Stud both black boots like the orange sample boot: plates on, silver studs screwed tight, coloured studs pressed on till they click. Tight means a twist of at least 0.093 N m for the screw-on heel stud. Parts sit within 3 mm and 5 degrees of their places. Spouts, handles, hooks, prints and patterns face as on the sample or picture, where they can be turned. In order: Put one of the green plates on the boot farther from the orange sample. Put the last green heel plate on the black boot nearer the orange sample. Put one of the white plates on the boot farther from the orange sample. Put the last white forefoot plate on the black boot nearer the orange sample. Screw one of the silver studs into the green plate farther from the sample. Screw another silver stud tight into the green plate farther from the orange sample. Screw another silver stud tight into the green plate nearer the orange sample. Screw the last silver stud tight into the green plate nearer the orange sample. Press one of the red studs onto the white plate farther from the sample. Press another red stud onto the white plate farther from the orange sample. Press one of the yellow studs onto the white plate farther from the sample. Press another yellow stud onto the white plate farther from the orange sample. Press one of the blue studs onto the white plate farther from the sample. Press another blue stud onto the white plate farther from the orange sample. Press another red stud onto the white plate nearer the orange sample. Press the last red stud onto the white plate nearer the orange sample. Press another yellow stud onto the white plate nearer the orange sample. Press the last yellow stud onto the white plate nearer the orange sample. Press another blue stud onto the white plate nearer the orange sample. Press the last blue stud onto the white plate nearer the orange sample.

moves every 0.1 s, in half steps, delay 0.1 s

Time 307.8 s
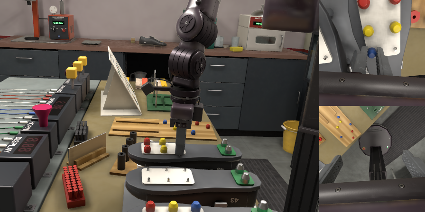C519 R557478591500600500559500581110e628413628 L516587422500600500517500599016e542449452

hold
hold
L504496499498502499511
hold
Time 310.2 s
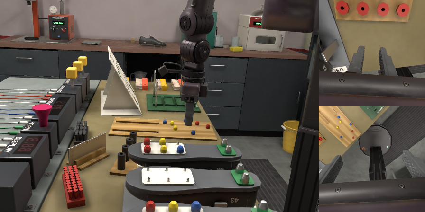C519 R557477591500600500559500581110e628412628 L527588471500600500519500598027e540444457

L526540598500502500500
L526540598
L526540598
L525540595
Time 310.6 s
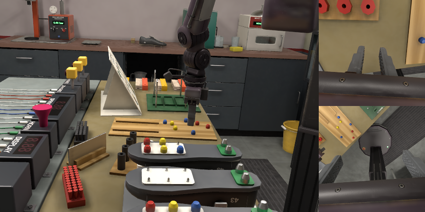C519 R556478591500600500559500581110e628413628 L531597494500600500520500598027e540465449

L525540595
L526538592500502500500
L524536583
L520532565
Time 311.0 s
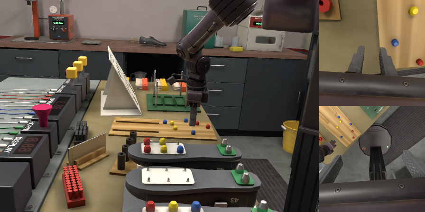C519 R557477591500600500559500581110e628413628 L535605514500600500520500598027e548502448

L514528547500502500500
L511522528
L507516512
L505508503
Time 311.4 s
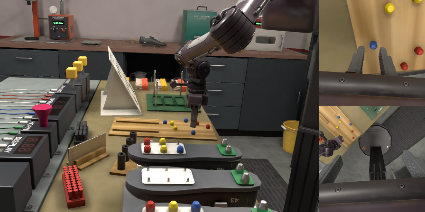C519 R556478591500600500559500581110e628413628 L538611526500600500522500598027e551516455

L504502501
hold
hold
L502510501
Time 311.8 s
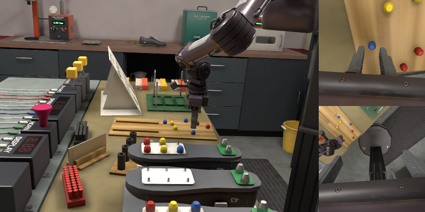C519 R557477591500600500559500581110e628412628 L538612526500600500521500598027e552517455

L502520501
L504530499
L504532499
L504526499
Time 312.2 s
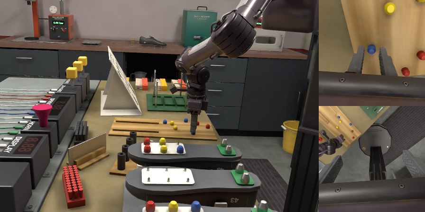C519 R556478591500600500559500581110e628413628 L538617526500600500521500598027e552519456

L504516501
hold
hold
L502500501499500502474
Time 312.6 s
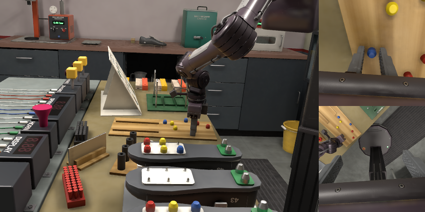C519 R557478591500600500559500581110e628413628 L538620526500600500521500598027e553520457

hold
hold
hold
hold
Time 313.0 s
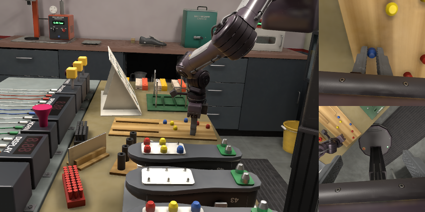C519 R557478591500600500559500581110e628413628 L538620526500600500521500598015e553520457

hold
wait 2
L502492494
L500480485
L496472470
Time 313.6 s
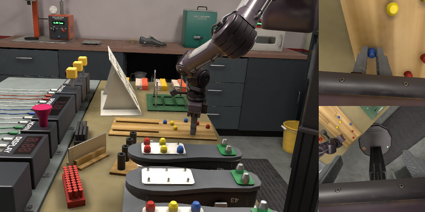C519 R556478591500600500559500581110e628413628 L538618525500600500521500598015e553519456

L491468454
L488462437
L485460424
L481458414
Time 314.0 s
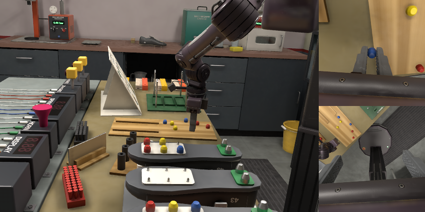C519 R556478591500600500559500581110e628413628 L535610514499600500521500598015e550507449

L480458412
L480460410
L478460410e458362534
L477460407e476382537
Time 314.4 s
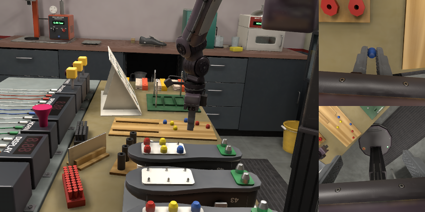C519 R556478591500600500559500581110e628413628 L531601494500600500521500598015e541475447

L477460405e488406536
L478464403
L478466403
L480468404
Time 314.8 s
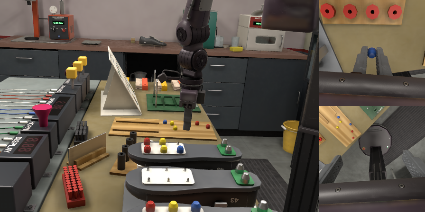C519 R557478591500600500559500581110e628412628 L525593473500600500521500598015e538451456

L479468406
L479470406
L481472406e498496506
L484476413
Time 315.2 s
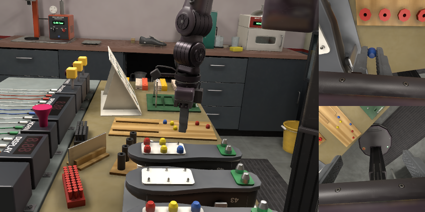C519 R557478591500600500559500581110e628412628 L520585451500600500521500598015e540441459

L485484422
L488492437
L494500451
L497506470
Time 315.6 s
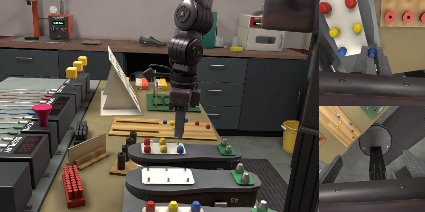C519 R556478591500600500559500581110e628413628 L516582435500600500521500598015e541441459

L500508485
L503506497
hold
hold
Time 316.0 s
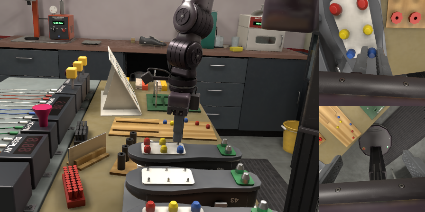C519 R556478591500600500559500581110e628413628 L515584432499600500521500598015e541443457

hold
L504504499
L504508499500502500500
L504510499
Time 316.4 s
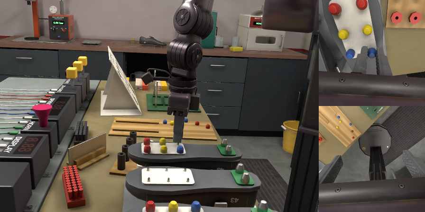C519 R557478591500600500559500581110e628413628 L515584432500600500521500598015e540444457

L504510499
L504514501
L504518501
L504512499
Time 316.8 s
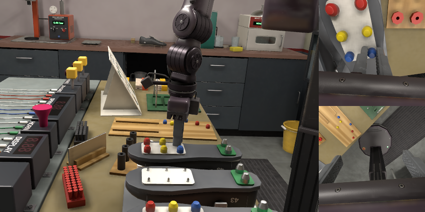C519 R557477591500600500559500581110e628413628 L515587432500600500522500598015e540446456

hold
hold
hold
L504504501
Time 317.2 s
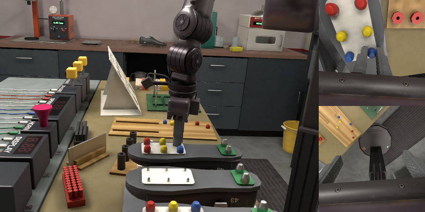C519 R557478591500600500559500581110e628412628 L515587432500600500522500598015e540446456

L504498501
hold
L504496501
hold
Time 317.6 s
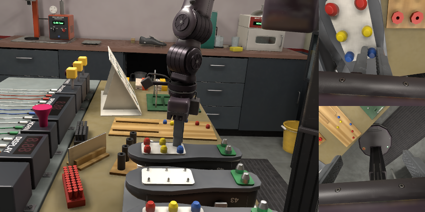C519 R556478591500600500559500581110e628413628 L515587432500600500522500598015e540446456

hold
L506498502
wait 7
L506498502500500500512
hold
hold
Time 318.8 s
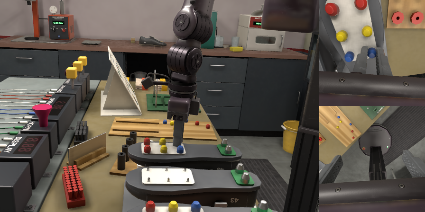C519 R556478591500600500559500581110e628413628 L515587432499600500522500598015e540446456

hold
hold
hold
hold
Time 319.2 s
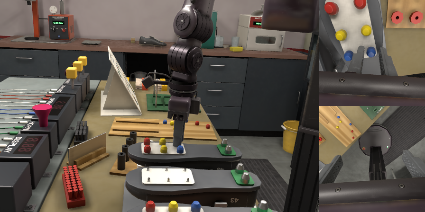C519 R557477591500600500559500581110e628413628 L516586432499600500522500598027e540445456

L502492499
L502478499
L506462508
L510450517
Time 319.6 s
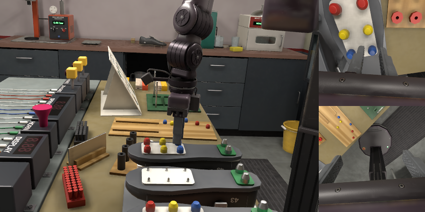C519 R556478591500600500559500581110e628413628 L515583432500600500522500598027e541444457

L519450538
L528458565
L536476584e499474527
L539496595
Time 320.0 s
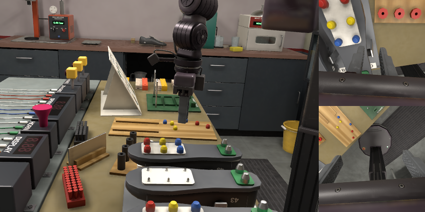C519 R557478591500600500559500581110e628413628 L519573443499600500522500598027e544432463

L540512599
L540520599
L541526598501500498500e476528498
L541528596
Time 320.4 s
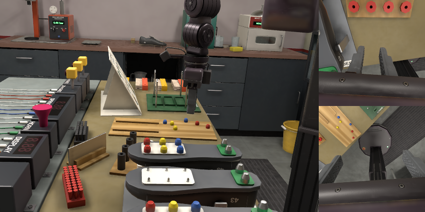C519 R556478591500600500559500581110e628412628 L527576465500600500522500598027e544430465

L542532598
L541534598
L539538595
L539540595e472604464
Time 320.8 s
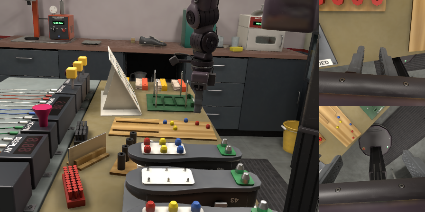C519 R557478591500600500559500581110e628412628 L535583487500600500522500598027e539440462

L534532577
L522522551
L516516535
L516516533
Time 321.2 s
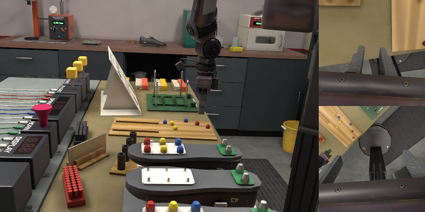C519 R556478591500600500559500581110e628412628 L541589502500600500522500598027e536460454

L515514531
L515514529
L518520536
L524528550
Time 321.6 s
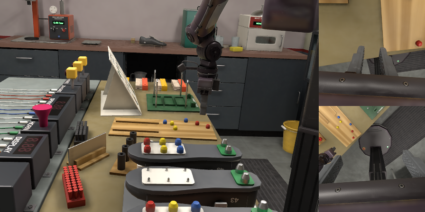C519 R557477591500600500559500581110e628412628 L543592509500600500521500598027e544481445

L529532563
L532536577e514620555
L535544588e495602573
L535546588e486578577
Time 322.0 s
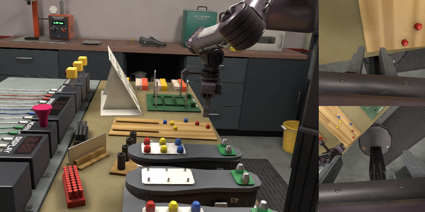C519 R557478591500600500559500581110e628413628 L549600524500600500522500598027e555513450

L532544577e488558569
L526538559
L522532543
L515526529
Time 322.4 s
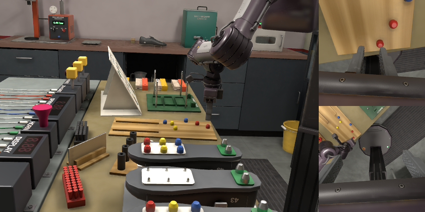C519 R556478591500600500559500581110e628413628 L554609540500600500522500598027e554528465

L509518515
L504510507
hold
hold
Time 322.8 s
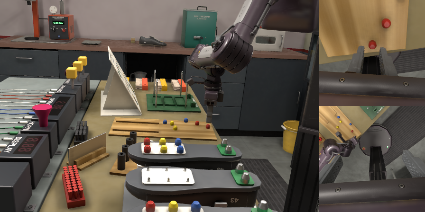C519 R557477591500600500559500581110e628412628 L555612543500600500522500598027e556532469

hold
L504510501
L502520501
L502528499
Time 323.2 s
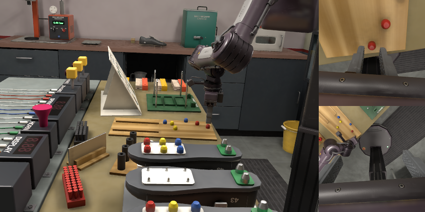C519 R557478591500600500559500581110e628412628 L555614543500600500522500598027e556532469

L502532501
L502526501
L504516501
hold
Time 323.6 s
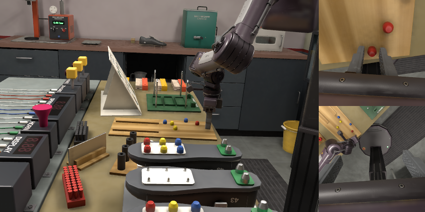C519 R556478591500600500559500581110e628412628 L555619543500600500522500598027e557532468

hold
hold
L502502501499500502473
hold
hold
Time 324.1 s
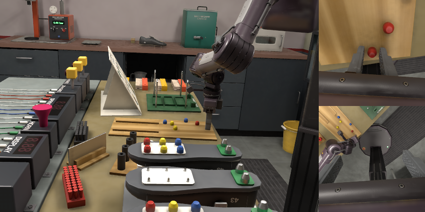C519 R557478591500600500559500581110e628412628 L555620543500600500522500598027e557532468

hold
hold
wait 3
L502490494
L498480485
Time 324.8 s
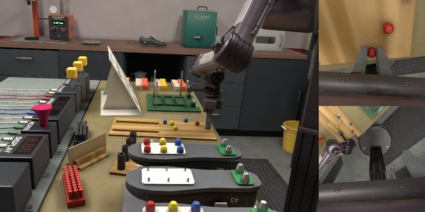C519 R557478591500600500559500581110e628412628 L555620543500600500522500598015e557532468

L492474469
L487468455
L480462441500500500500
L476460427
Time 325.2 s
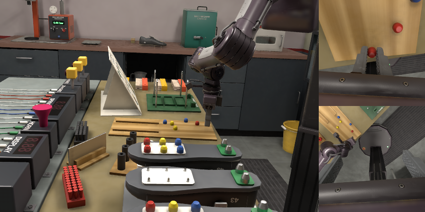C519 R557478591500600500559500581110e628412628 L553614537500600500522500598015e555527463

L472460418
L471460414
L470460411
L470462411
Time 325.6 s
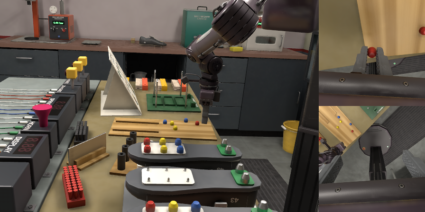C519 R556478591500600500559500581110e628413628 L546604519500600500522500598015e550506449

L470466411
L468466411e454338527
L466468410
L464468408
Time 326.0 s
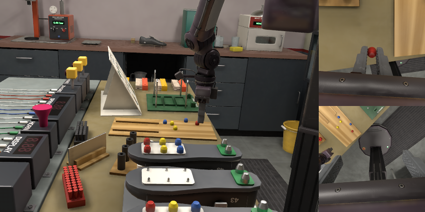C519 R556478591500600500559500581110e628413628 L539596499500600500522500598015e540470448

L467468405
L467470405
L467474405
L467476405
